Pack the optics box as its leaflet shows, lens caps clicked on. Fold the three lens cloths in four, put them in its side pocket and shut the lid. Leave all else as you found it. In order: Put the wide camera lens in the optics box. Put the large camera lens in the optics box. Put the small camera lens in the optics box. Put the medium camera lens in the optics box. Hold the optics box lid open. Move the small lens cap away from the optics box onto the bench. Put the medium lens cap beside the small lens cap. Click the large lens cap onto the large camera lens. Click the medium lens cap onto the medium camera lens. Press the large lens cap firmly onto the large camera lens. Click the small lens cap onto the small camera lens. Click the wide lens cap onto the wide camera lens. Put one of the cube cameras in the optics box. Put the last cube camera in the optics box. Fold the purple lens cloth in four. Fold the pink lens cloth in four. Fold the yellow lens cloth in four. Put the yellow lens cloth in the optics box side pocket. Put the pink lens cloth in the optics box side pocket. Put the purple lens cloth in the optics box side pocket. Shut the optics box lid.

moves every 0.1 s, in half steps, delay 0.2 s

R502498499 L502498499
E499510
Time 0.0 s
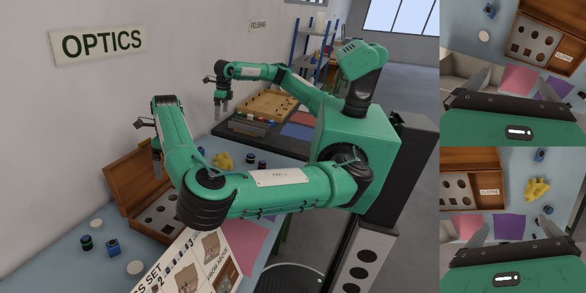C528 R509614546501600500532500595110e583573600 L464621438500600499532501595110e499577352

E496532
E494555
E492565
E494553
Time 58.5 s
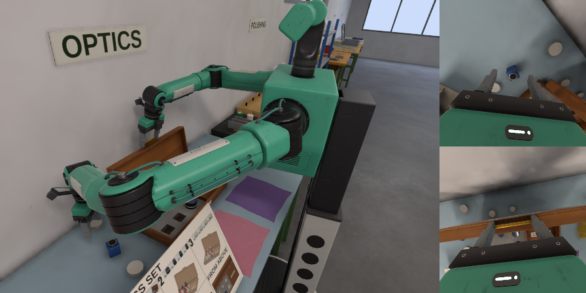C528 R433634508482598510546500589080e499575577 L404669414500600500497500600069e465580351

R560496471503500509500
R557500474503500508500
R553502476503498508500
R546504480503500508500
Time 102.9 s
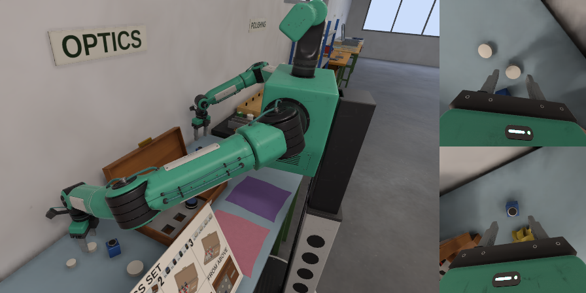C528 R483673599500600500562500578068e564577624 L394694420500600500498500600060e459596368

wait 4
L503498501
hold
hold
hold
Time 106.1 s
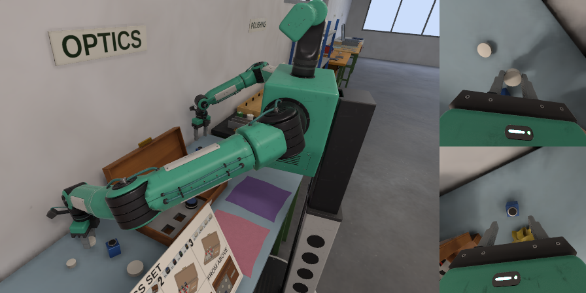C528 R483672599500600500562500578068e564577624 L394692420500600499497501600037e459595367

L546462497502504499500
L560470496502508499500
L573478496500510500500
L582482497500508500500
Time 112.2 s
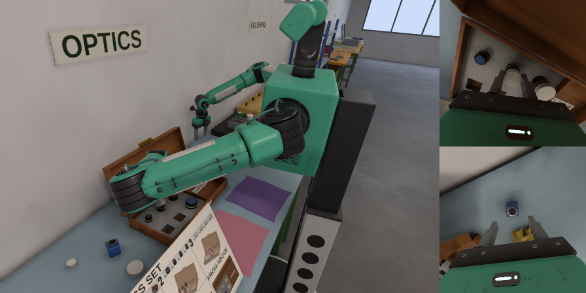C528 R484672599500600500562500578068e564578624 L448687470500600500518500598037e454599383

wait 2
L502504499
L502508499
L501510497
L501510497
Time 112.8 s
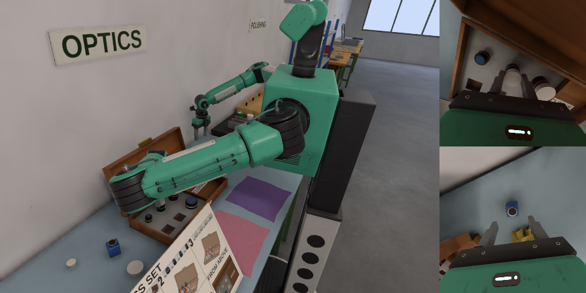C528 R484672599500600500562500578068e564578624 L448687470500600500518500598037e454599384

L501512497
L501516497
L501520497
L501524497
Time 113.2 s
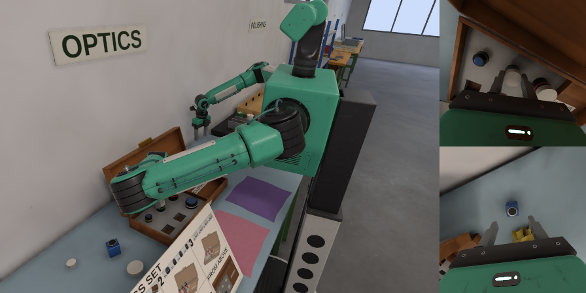C528 R484672599500600500562500578068e564577624 L448689470500600500518500598037e454600384

L501522497
hold
hold
hold
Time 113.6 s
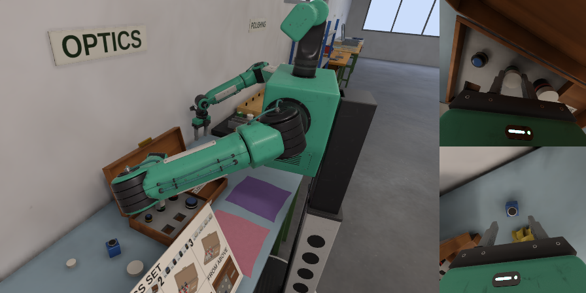C528 R484673599500600500562500578068e564578624 L448690471500600500518500598037e455601385

hold
L503506497
L503500497
L503492497
L503486497
hold
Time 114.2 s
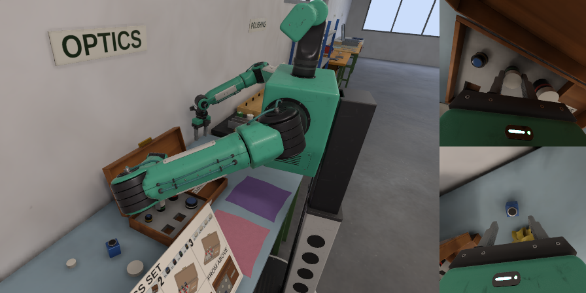C528 R483673599500600500562500578068e564578624 L448690470500600500518500598037e455601384

L502494499
hold
hold
hold
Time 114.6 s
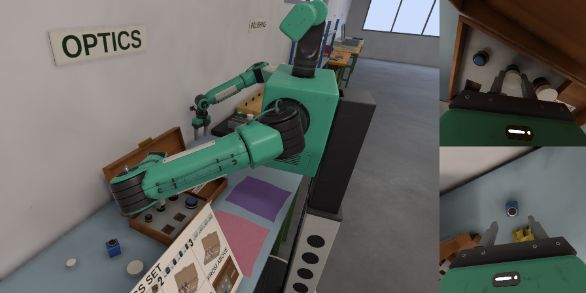C528 R484672599500600500562500578068e564578624 L448689470500600500518500598037e454600384

hold
hold
L501506497
L501512497
L501510497
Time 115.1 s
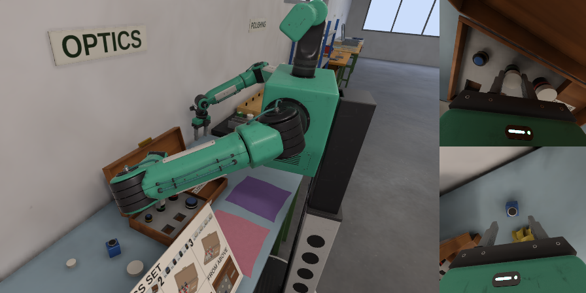C528 R484672599500600500562500578068e564578624 L448689471500600500518500598037e454600384

L501510497502500499511
hold
hold
hold
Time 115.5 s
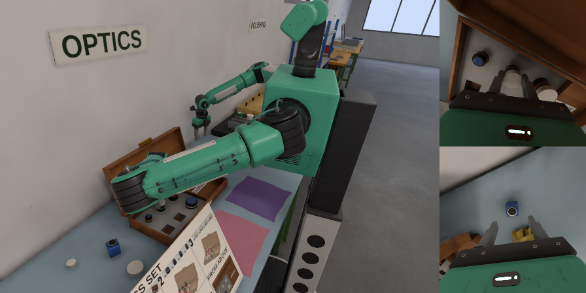C528 R484673599500600500562500578068e564578624 L448689471500600500518500598047e454600384

L501504497
L501484497
L501456497
L503464497
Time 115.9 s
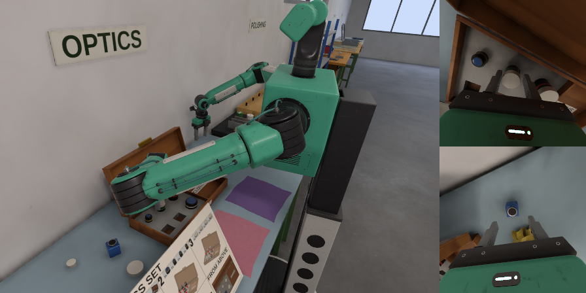C528 R483673599500600500562500578068e564578624 L448690470500600500518500598048e455601384

hold
hold
L499500498500500500460
L499498498500500500460
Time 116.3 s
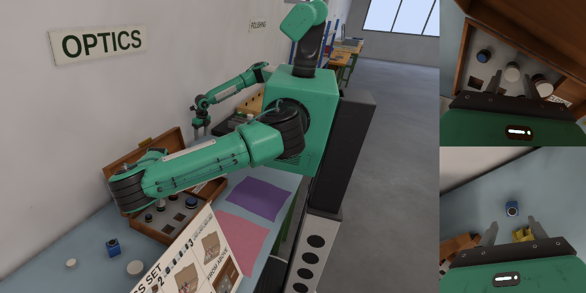C528 R484672599500600500562500578068e564578624 L448684470500600500518500598048e454598383

L501498497500500500460
L501498497500500500477
hold
hold
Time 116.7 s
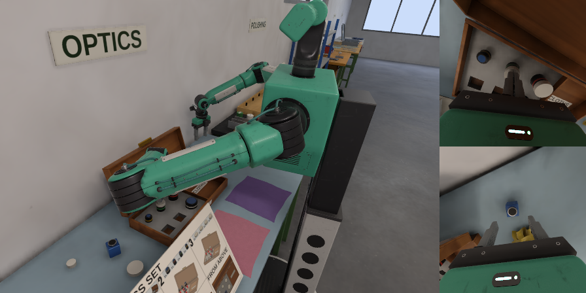C528 R483673599500600500562500578068e564578624 L448684470500600500518500598000e454598383

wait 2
L502508499
L502516499
L503512497
L503510497
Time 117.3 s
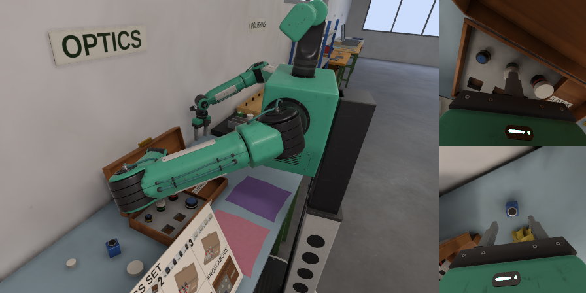C528 R484673599500600500562500578068e564578624 L448685471500600500518500598000e454598383

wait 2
L501514497
L501518497
L503520497
hold
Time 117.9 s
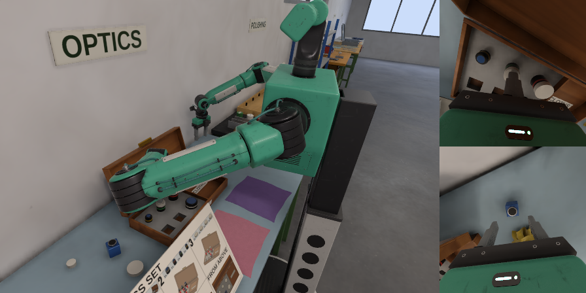C528 R484673599500600500562500578068e564578624 L448685471500600500518500598000e454598383

hold
L503524497
L503526497
L503526497
hold
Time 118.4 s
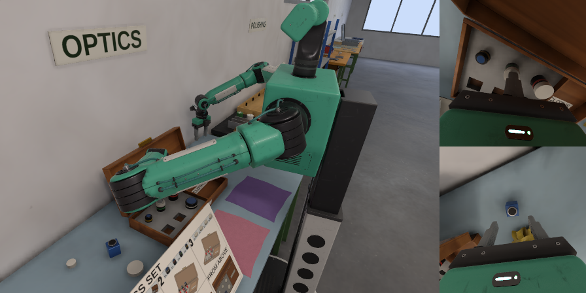C528 R484673599500600500562500578068e564578624 L448685471500600500518500598000e454599384

hold
L503528497
L503532497
hold
hold
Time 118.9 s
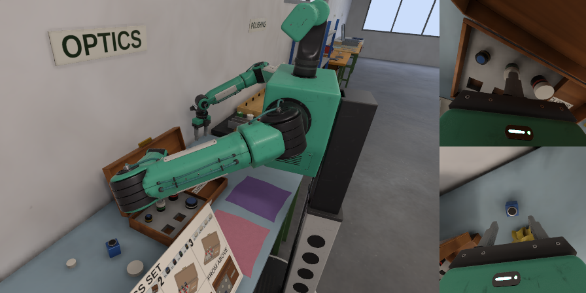C528 R484672599500600500562500578068e564578624 L448686471500600500518500598000e454599384

hold
L503522497
L503510497
L503500497
L503490497501500502540
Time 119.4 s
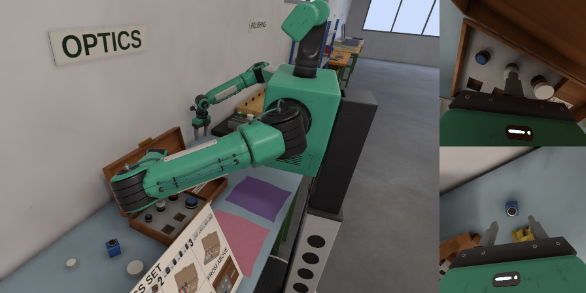C528 R484673599500600500562500578068e563578624 L448685471500600500518500598000e454599384

L503488497501500502540
L503492497500500500540
L503496497502500499528
L502498499
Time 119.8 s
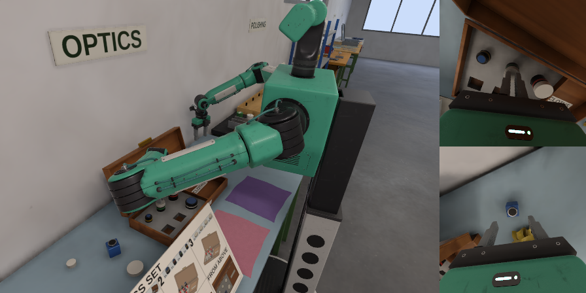C528 R483673599500600500562500578068e564578624 L448684470500600500518500598021e454598383

L502500499500500500500
L502502499
L501512497
L501522497
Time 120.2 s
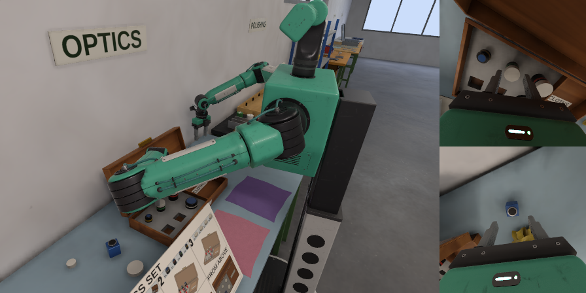C528 R483672599500600500562500578068e564577624 L448684470500600500518500598049e454598383

L501516497
hold
hold
L502500499500500500460
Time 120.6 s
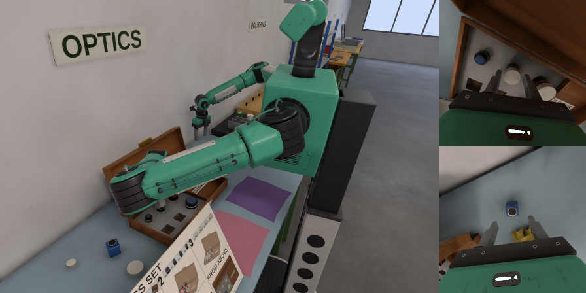C528 R483672599500600500562500578068e564578624 L448687470500600500518500598049e454599383

L501500497500500500460
L501498497500500500461
hold
hold
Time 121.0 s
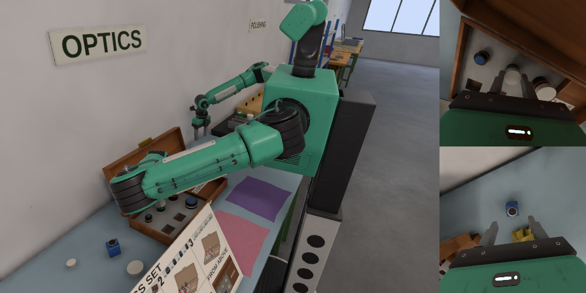C528 R484672599500600500562500578068e564578624 L448687470500600500518500598037e454599383

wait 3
L502492499
L502486499
hold
L501496497
hold
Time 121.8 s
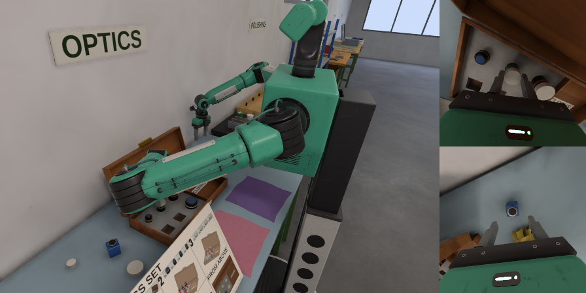C528 R483673599500600500562500578068e564578624 L448686471500600500518500598037e454599383

hold
hold
L501498497
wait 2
L501504497
L501510497
L502508499
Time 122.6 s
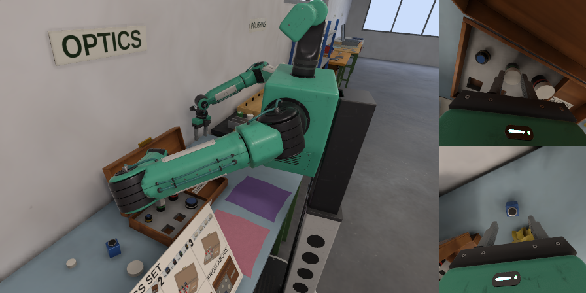C528 R483673599500600500562500578068e564578624 L448686470500600500518500598037e454599383

L502502499501500502511
hold
hold
hold
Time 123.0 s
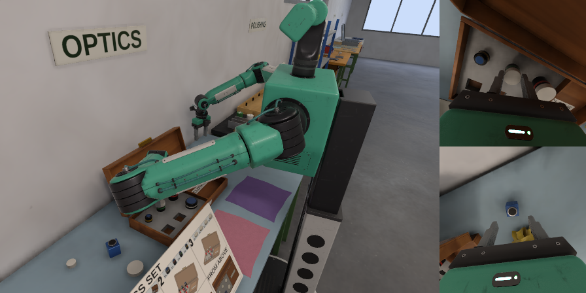C528 R483673599500600500562500578068e564578624 L448687470500600500518500598047e454599384

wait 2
L506478504
L512460515500500500482
L519462531
L527474548500500500464
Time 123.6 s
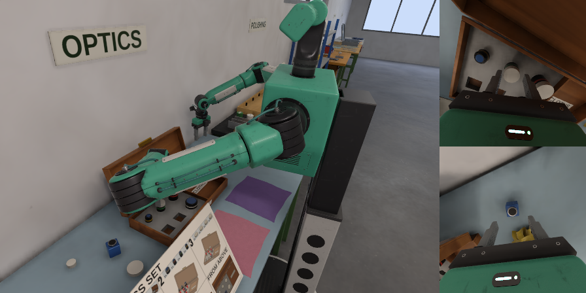C528 R483673599500600500562500578068e564578624 L448684471500600500518500598048e454599384

L532484557
L532492557500500500489
L530500551
L524504540e497506546
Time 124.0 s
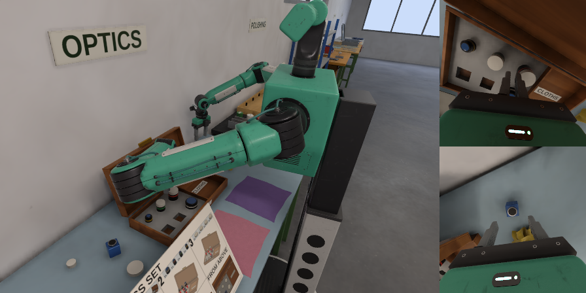C528 R484673599500600500562500578068e564578624 L454680483500600500518500598001e452598392

L516502522
hold
L501498497
hold
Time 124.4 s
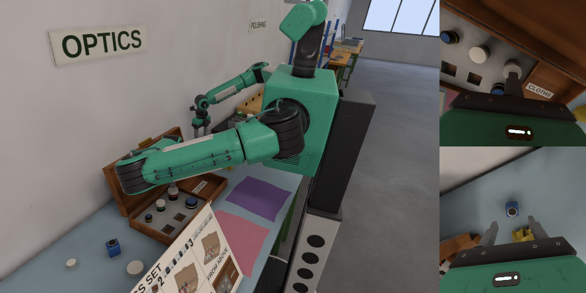C528 R484673599500600500562500578068e564578624 L458680490500600499518501598000e451600401

hold
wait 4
L501500496
hold
hold
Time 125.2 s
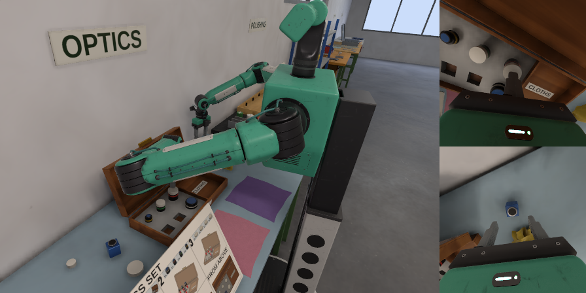C528 R484673599500600500562500578068e564578624 L458680490500600500518500598000e451600401

hold
L501514497
L501528496
L501522496
hold
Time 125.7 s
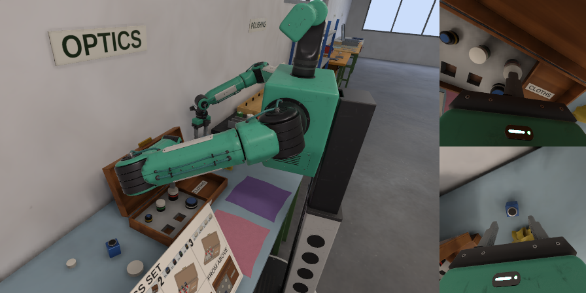C528 R484673599500600500562500578068e564578624 L458682490500600500518500598000e452600401

hold
hold
L499518498
L499528498
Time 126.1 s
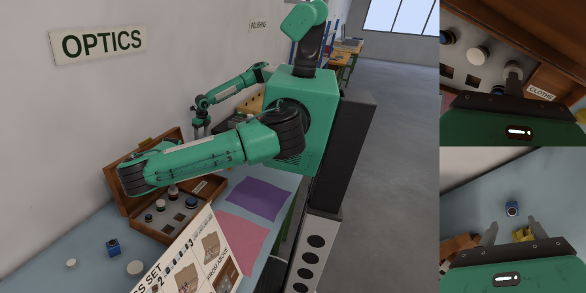C528 R484673599500600500562500578068e564578624 L458683490500600500518500598000e452601401

L499530496
hold
hold
hold
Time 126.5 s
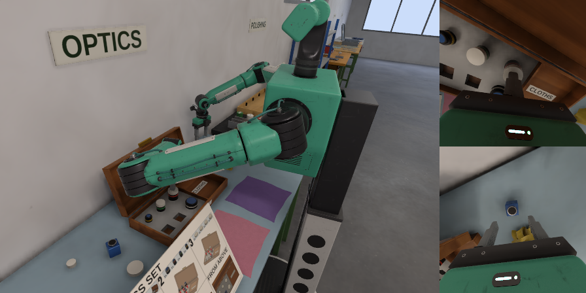C528 R484672599500600500562500578068e564578624 L458683490499600500518500598000e452601401

hold
L499520496
L499510496
L499498498
L499488498502500499540
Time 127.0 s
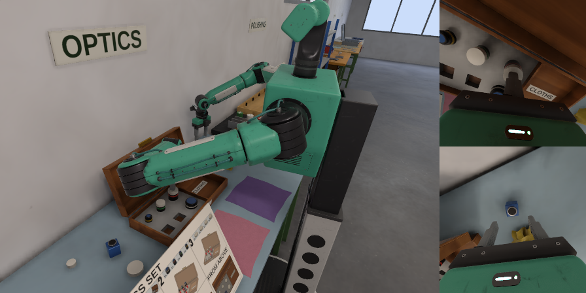C528 R484673599500600500562500578068e563578624 L458683490500600500518501598000e452601401

L501488497502500499540
L503492497501500502540
L503496497501500502534
hold
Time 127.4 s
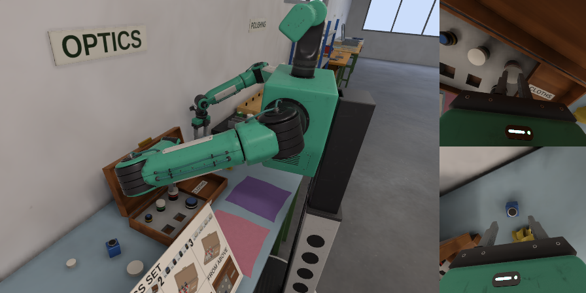C528 R483673599500600500562500578068e564578624 L458682490500600500518500598034e452601401

hold
L501500497
L501512497
L501522497
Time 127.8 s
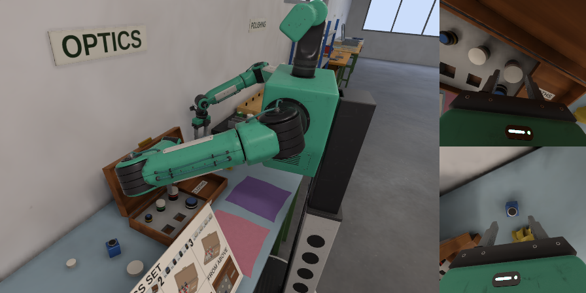C528 R483672599500600500562500578068e564578624 L458682490500600500518500598057e452600400

L502516499
hold
hold
L501498496500500500460
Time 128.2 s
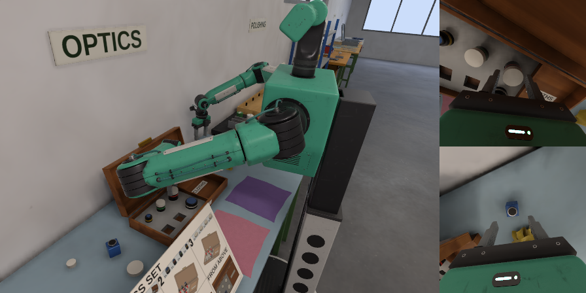C528 R484672599500600500562500578068e564578624 L458685490500600500518500598057e452602401

L501498496500500500460
L501500497500500500460
L501500497500500500490
L501500497500500500490
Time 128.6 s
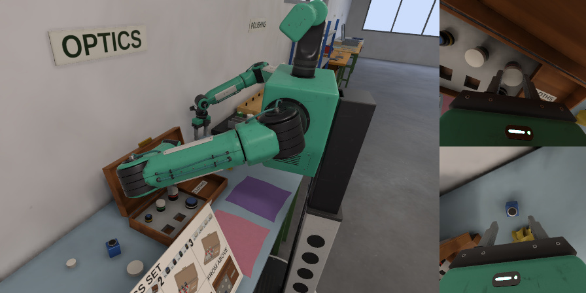C528 R484672599500600500562500578068e564578624 L458685490500600500518500598044e452602401

L501500497500500500490
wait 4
L501492497
L501486497
hold
hold
L502496499
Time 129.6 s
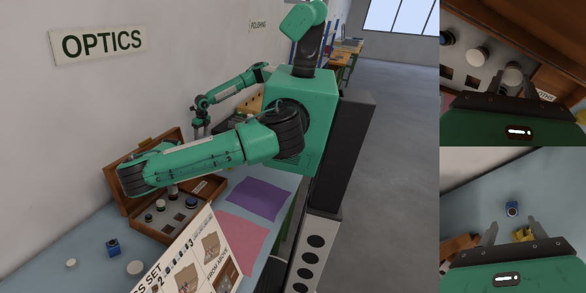C528 R483673599500600500562500578068e564578624 L458684490500600500518500598044e452601401

hold
hold
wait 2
L501504497
L501510497
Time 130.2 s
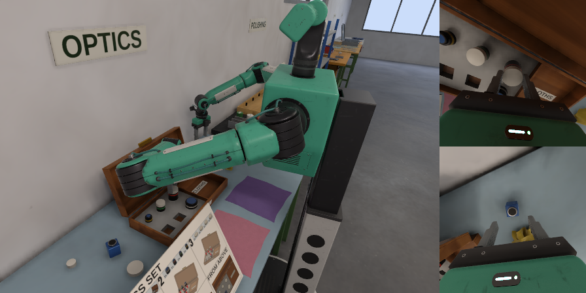C528 R483673599500600500562500578068e564578624 L458684490500600500518500598044e452601401

hold
L501502497500500500513
hold
hold
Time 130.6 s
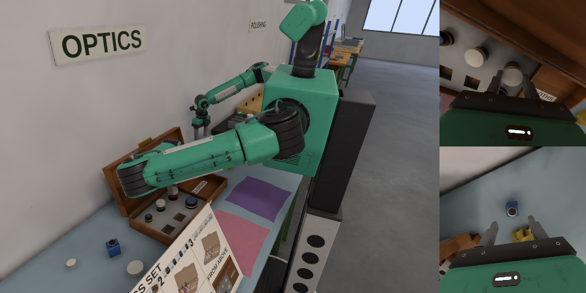C528 R483673599500600500562500578068e564578624 L458685490500600500518500598044e452602401

hold
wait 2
L499476485
L494454470
L486456454
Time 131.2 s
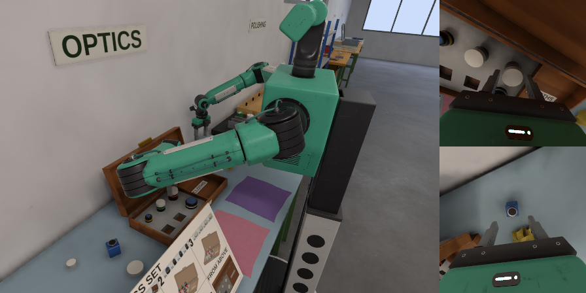C528 R483673599500600500562500578068e564578624 L458685490500600500518500598057e452602401

L479470438
L472482425
L468490418
L463494417500498500500
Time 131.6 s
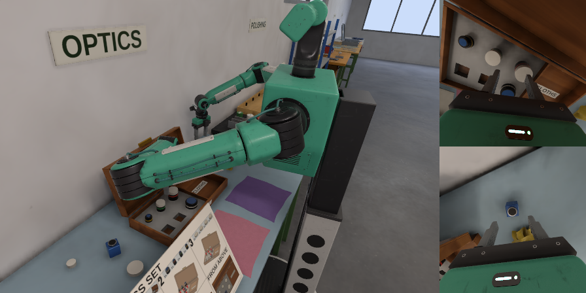C528 R484673599500600500562500578068e564578624 L455677480500600500518500598057e452597391

L461496418500496500500
L461498418500494500500
L461498418500494500497
L459498419500494500500
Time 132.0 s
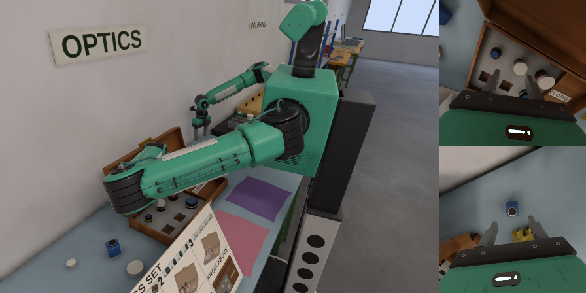C528 R483673599500600500562500578068e564578624 L447676463500600500517500599057e455592374

L458500419500494500500
L459500419500494500500e523478450
L460498421500494500500
L459498419500494500500
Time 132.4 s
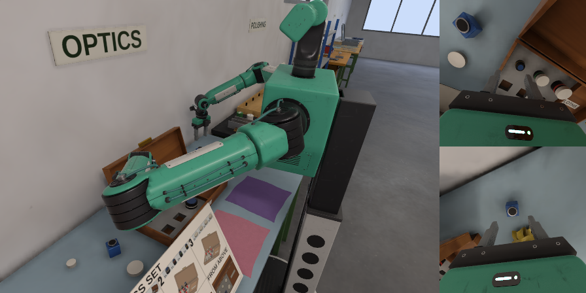C528 R483672599500600500562500578068e564578624 L438676445500600500512500599054e461589360

L458500421500492500500
L456500426501494502500
L449502431501494502500
L441504444498492501500
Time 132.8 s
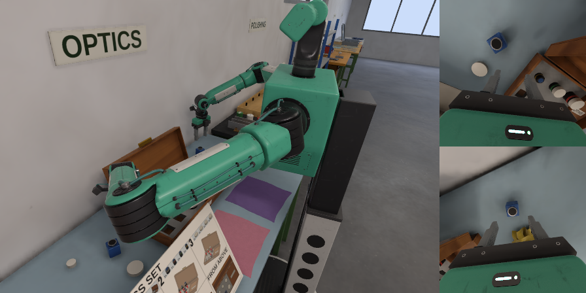C528 R483672599500600500562500578068e564578624 L429676427501600500507500600054e467585350

L434508455498490501500
L424510465500490500500
L421512468500490500500
L420512470500490500500
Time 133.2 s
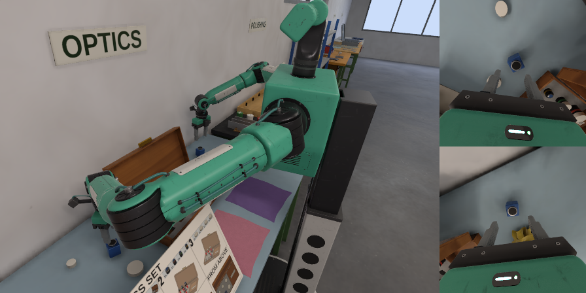C528 R484672599500600500562500578068e564578624 L415677414500600500501500600054e469585347

L422512470501490502500
L428516474501490502500
L437522477499490503500
L452530483
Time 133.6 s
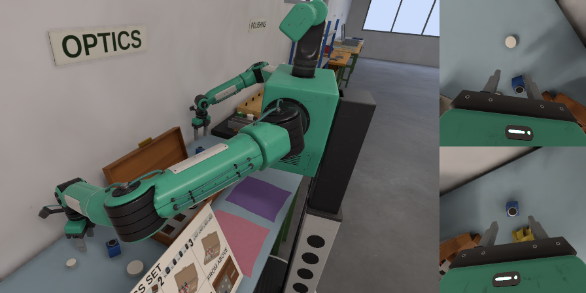C528 R483672599500600500562500578068e564578624 L397680407501600500493500600054e465588354

L469538490
L481544494
L489544498
L496528499
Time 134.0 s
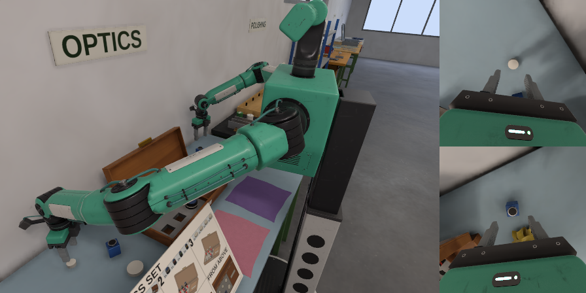C528 R483672599500600500562500578068e564577624 L386688403500600500489500599054e461593363

hold
hold
L504498499
hold
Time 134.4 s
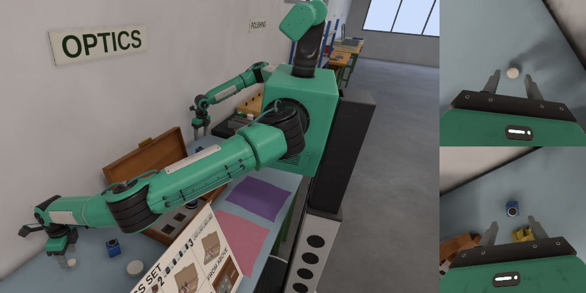C528 R483672599500600500562500578068e564577624 L384694403500600500489500599054e460597367

hold
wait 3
L503496501
L503496503
hold
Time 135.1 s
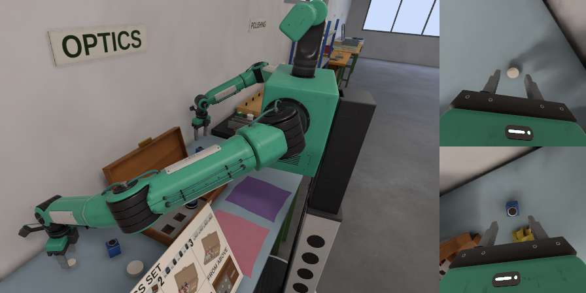C528 R483672599500600500562500578068e564577624 L384694403500600500489500599054e460597367

L502498499
hold
L502502499
L504518499
L504534499
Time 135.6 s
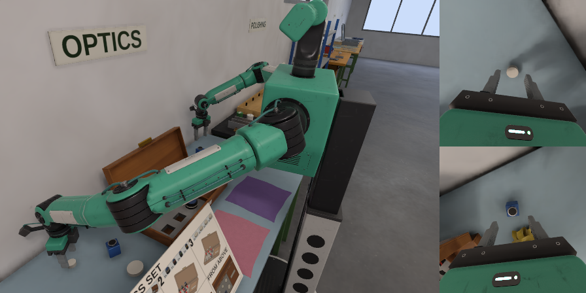C528 R483672599500600500562500578068e564577624 L384694403500600500489500599054e460597367

L502534499
L502526499
L502514499
hold
